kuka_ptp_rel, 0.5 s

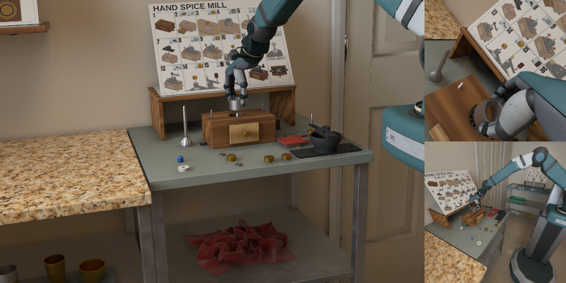R joints 76 48 80 15 0, 243 -672 965, 0 -1 -100, 24 -97 1, 44, tips 15 17 124, 21 76 125, 4 77 125. Torso joints 672. Base. Camera 668 751 1273, -23 -93 -28, -97 25 -5

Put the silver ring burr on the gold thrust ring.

PTP_REL {A1 0.00, A2 1.99, A3 -0.36, A4 -1.62, A5 0.00}
GRIP(28.9)
